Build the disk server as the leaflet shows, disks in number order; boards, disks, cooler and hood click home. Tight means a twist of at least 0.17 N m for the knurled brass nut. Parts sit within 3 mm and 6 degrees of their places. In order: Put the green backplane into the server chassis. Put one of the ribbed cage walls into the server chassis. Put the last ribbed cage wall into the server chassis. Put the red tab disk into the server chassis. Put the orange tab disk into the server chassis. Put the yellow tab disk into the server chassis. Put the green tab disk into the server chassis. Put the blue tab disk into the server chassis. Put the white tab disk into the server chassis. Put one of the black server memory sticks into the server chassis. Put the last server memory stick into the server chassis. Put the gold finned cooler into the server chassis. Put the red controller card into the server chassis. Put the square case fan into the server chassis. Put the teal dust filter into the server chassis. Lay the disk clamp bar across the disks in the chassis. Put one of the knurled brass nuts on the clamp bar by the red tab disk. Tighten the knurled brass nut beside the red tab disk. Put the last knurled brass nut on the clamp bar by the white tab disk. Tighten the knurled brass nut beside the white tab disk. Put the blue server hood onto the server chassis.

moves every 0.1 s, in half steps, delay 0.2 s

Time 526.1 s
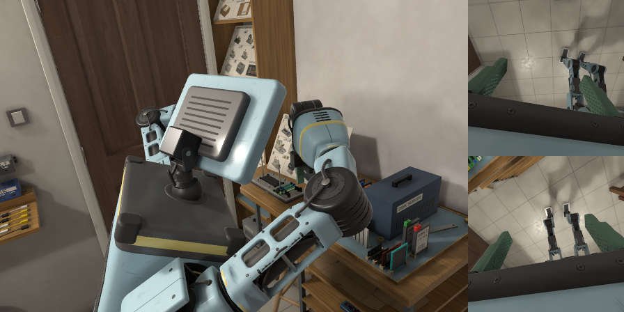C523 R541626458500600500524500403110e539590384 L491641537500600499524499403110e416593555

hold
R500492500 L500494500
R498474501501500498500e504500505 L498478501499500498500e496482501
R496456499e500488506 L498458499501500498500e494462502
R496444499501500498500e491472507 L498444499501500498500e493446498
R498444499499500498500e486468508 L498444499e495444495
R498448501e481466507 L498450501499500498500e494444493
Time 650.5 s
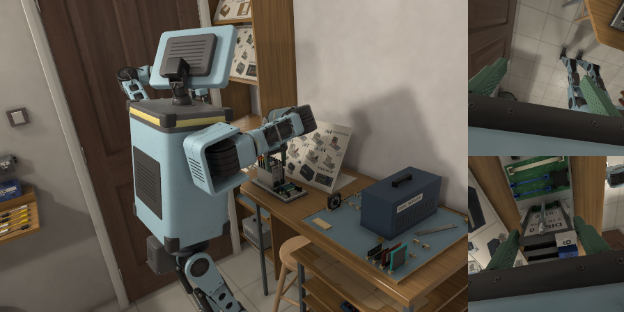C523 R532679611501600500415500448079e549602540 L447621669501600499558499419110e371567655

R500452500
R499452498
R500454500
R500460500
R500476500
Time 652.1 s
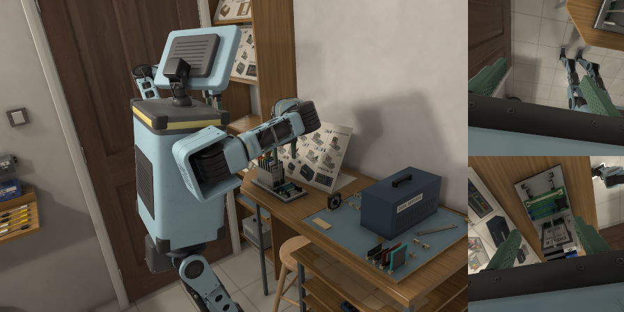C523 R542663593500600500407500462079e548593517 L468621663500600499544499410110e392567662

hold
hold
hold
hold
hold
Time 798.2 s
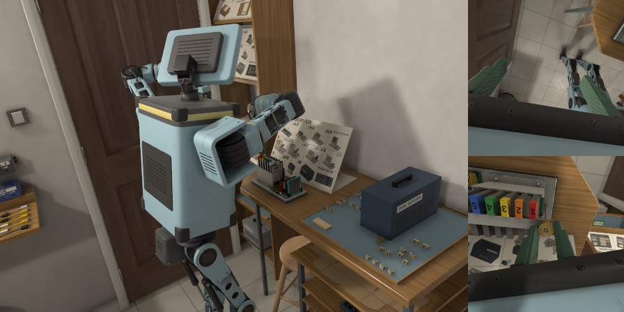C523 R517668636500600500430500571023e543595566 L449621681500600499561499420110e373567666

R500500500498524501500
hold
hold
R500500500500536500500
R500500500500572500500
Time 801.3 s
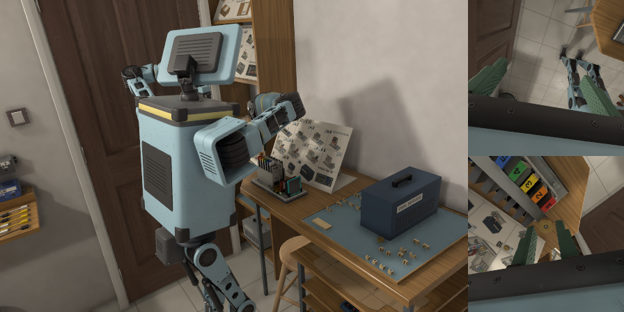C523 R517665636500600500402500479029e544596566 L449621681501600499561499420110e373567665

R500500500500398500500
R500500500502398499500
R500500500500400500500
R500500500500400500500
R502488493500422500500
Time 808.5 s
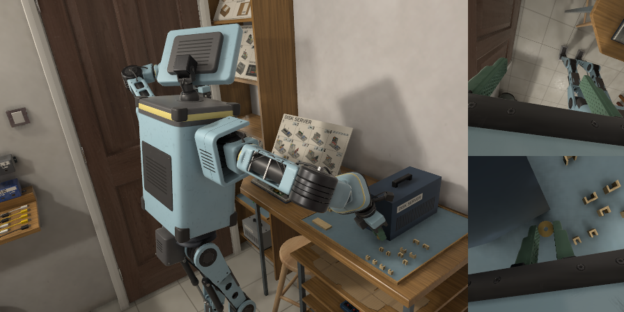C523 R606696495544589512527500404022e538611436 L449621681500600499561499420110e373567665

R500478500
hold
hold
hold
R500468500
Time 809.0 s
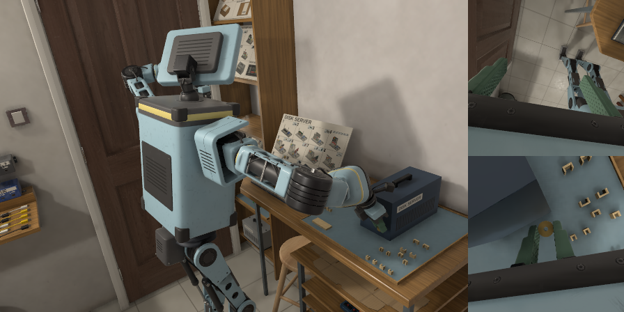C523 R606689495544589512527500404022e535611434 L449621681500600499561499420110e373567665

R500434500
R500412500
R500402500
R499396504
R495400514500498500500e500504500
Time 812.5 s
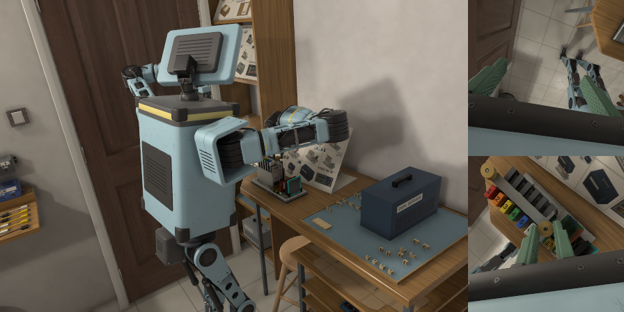C523 R534663607503590544600500493022e571602518 L449621681501600499561499420110e373567665

R502506499501500498500
R504512499
R502512499502500499500
R502512499
R502514499
R500512500
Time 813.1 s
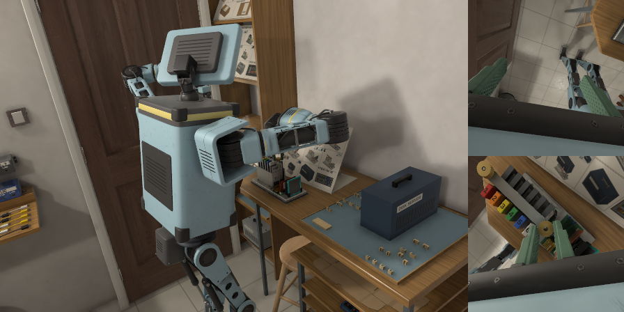C523 R534665607504589545600499493022e572603517 L449621681500600499561499420110e373567665

R500508500
hold
hold
R500504500499500498510
R500504500499500498508
hold
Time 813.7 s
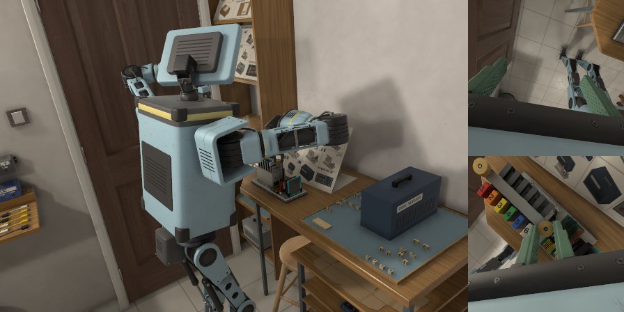C523 R534667607504589546600499493022e572604517 L449621681501600499561499420110e373567665

R500500500500500500500
R500500500494500502500
R502502499484500502500
R500502500474500503500
R501502502468500503500
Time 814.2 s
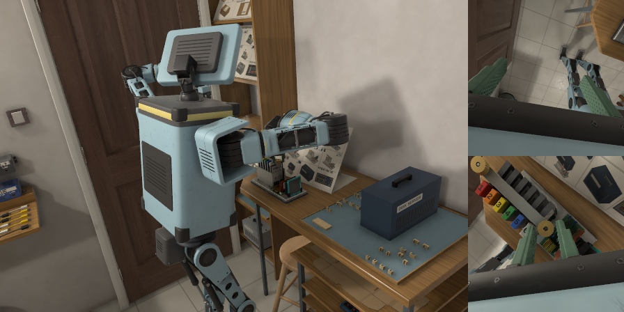C523 R535668607504590542600499493030e571603520 L449621681501600500561499420110e373567665

R500500500463500502500
R499500498463500502500
R500498500468500503500
R500498500470500504500
R500498500480500503500
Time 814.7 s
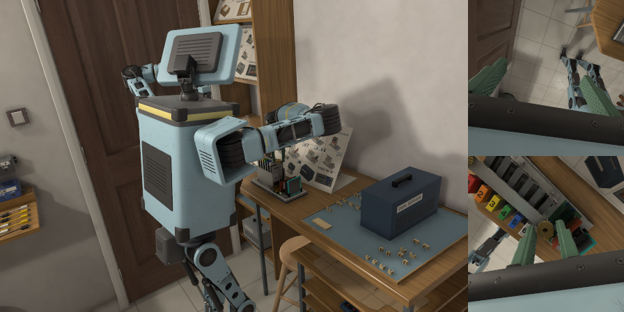C523 R534668607502599512600499493030e567599534 L449621681500600500561499420110e373567665

R500500500492500500500
hold
hold
R500500500500500500500
hold
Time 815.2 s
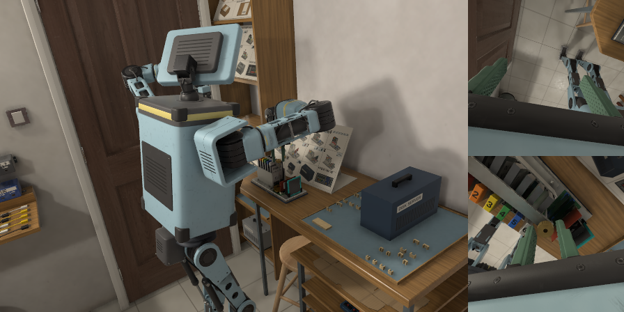C523 R534668607500600500600500493030e565599538 L449621681500600500561499420110e373567665

hold
R500502500500482500500
R500502500500448500500
R500500500500444500500e500498500
R500500500500470500500
R500500500
hold
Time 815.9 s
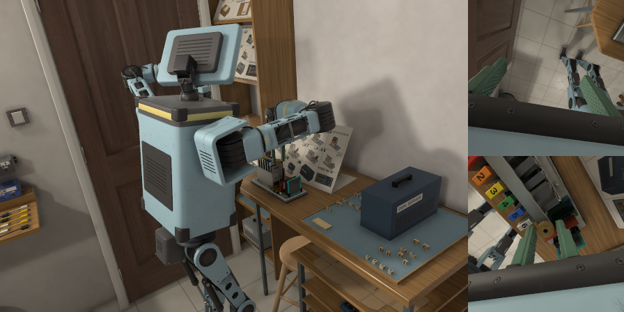C523 R535668607500600500597500523030e565599538 L449621681501600499561499420110e373567665

R500500500500502500492
hold
R500500500500500500492
hold
hold
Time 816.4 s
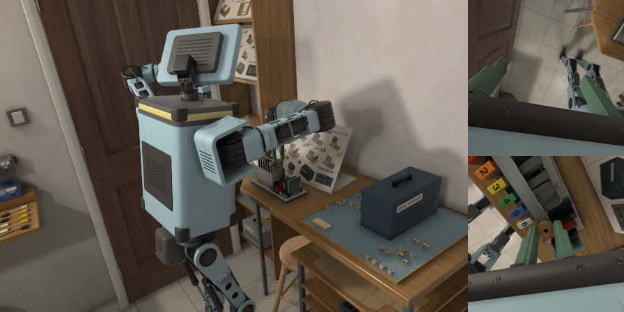C523 R534668607500600500597500524023e565599538 L449621681501600499561499420110e373567665

R500500500500500500492
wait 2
R500500500500546500500
R500500500500592500500
R502500499500606500500
R502500499500606500500e499488502
R502500499500608500500
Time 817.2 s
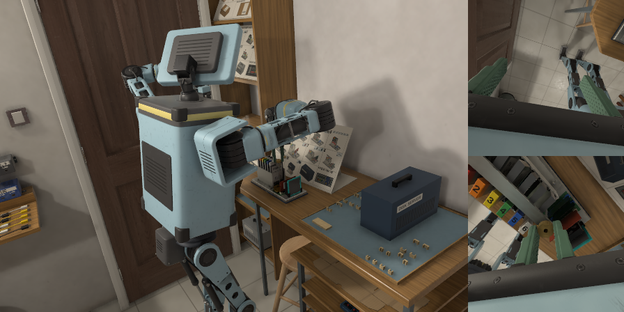C523 R534668607500600500600500490023e565599538 L449621681501600499561499420110e373567665

R502500499500608500500
R502500499500608500500
R502500499500608500500e498490501
R502500499500608500500
R504500499500608500500
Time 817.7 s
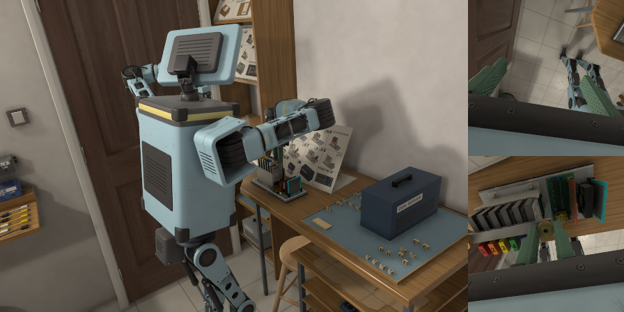C523 R534668607500600500544500410023e565597538 L449621681501600499561499420110e373567665

R504500499500610500500e498488501
R503500497498610501500
R503500497498608501500
R503500497500608500500
R503500497500608500500e496486501
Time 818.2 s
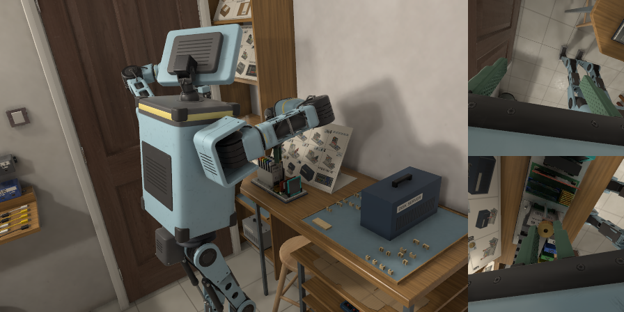C523 R534668607500600500438500422023e564594539 L449621682501600499561499420110e373567666

R503500497498608501500
R501500496498608501500
R501500496498608501500
R501500496498608501500e495484504
R501500496498608501500
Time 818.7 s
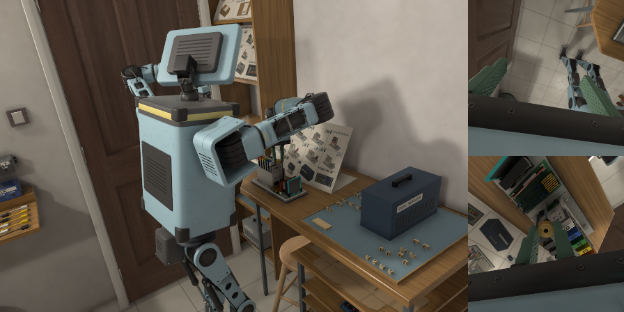C523 R534668607500600501400500502023e564592539 L449621682501600499561499420110e373567665

R501500496498608501500
R501500496498608501500
R501500496498608501500e493482504
R499500496498608501500
R499500496498608501500
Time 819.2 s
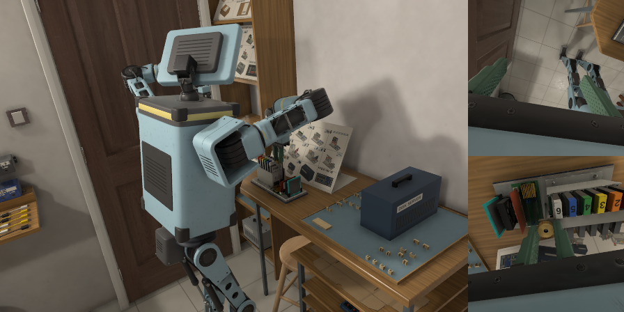C523 R535668607500600501449499586023e562588539 L449621682501600499561499420110e373567665

R499500496498608501500
R499500498498608501500
R499500498498602501500e491478507
R499500498498564501500
hold
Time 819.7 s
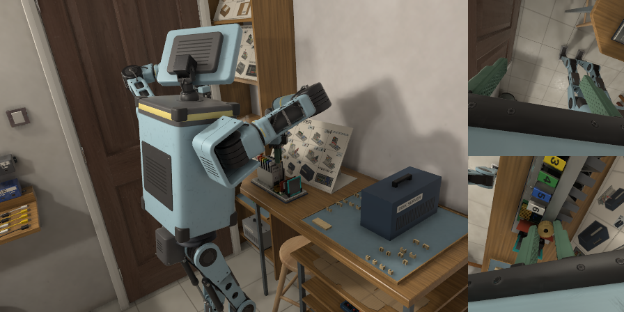C523 R535668607500600501555499583023e560583541 L449621681501600500561499420110e373567665

hold
R499500498500500500500
hold
hold
R499500498500500500510
R499500498500500500507
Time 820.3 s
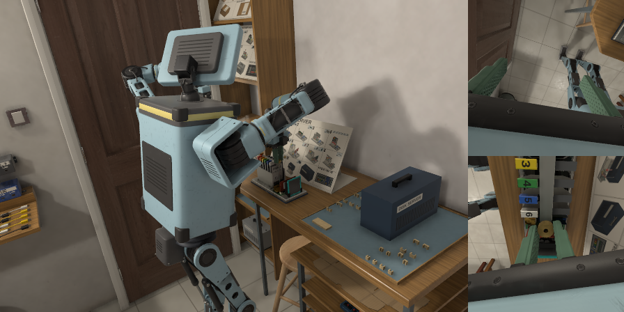C523 R534668607500600500570499571023e560582541 L449621681501600499561499420110e373567666

hold
hold
hold
hold
R500500500500492500500
R500500500500454500500
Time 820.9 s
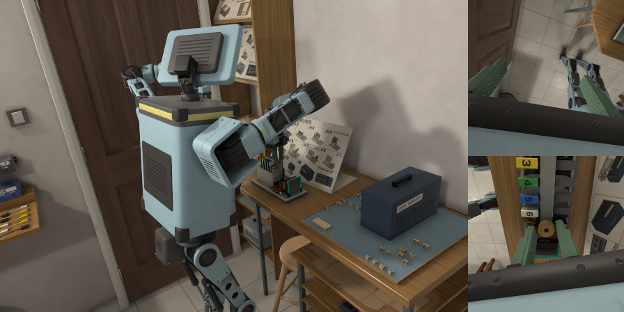C523 R534668607501600500570499571030e560582541 L449621681501600499561499420110e373567666

R501500502500416500500
R501500502500398500500
R500498500500394500500
R500500500500392500500
R500500500500392500500e503512497
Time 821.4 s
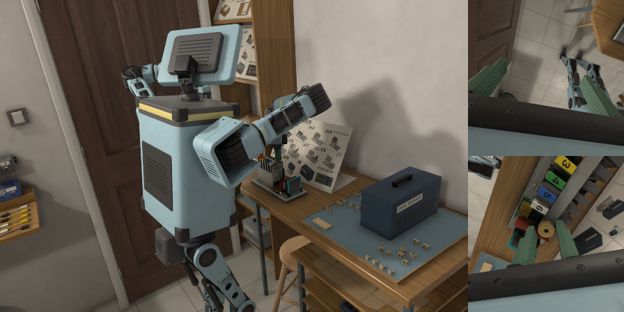C523 R534668607500600500504500600030e562586540 L449621681500600499561499420110e373567666

R500500500500392500500
R501498502500392500500
R500504500500394500500
R500500500500394500500
R500500500500394500500e503506497
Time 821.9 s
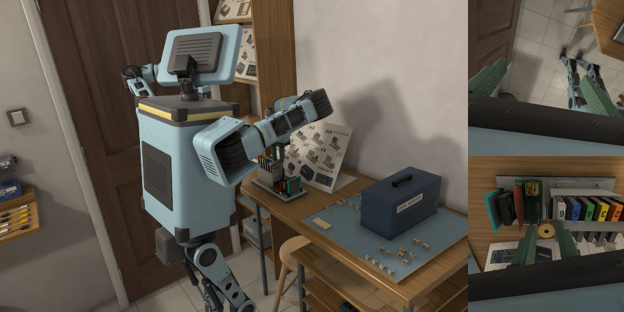C523 R534668607500600500417500556030e563590539 L449621681500600499561499420110e373567665

R500500500500392500500
R500498500500392500500
R500500500501394502500
R500502500501394502500
R500500500500392500500e502506499
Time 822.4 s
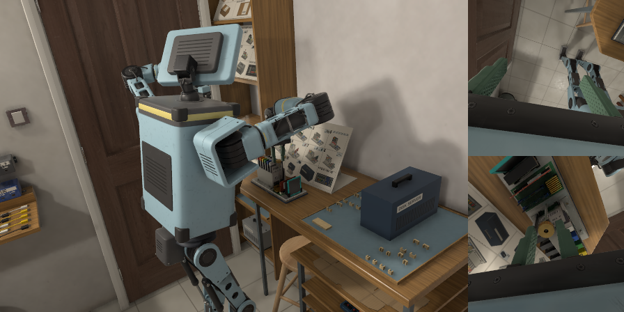C523 R534668607500600500409500459030e564593539 L449621681501600499561499420110e373567665

R500498500502392499500
R500500500500394500500
R500500500500394500500
R500500500500392500500e500504500
R500500500500392500500
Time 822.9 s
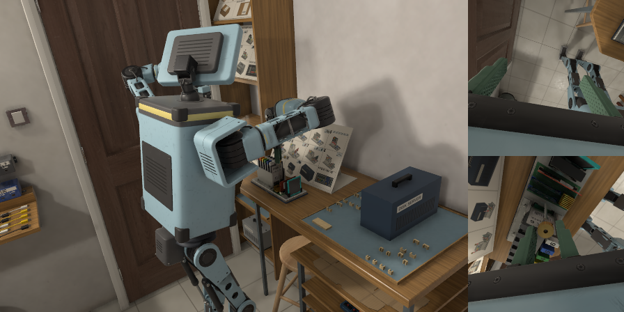C523 R534668607500600500487500401030e565596538 L449621681501600499561499420110e373567666

R500500500500394500500
R500502500500394500500
R500500500500392500500
R500500500500392500500e500502500
R500500500500394500500
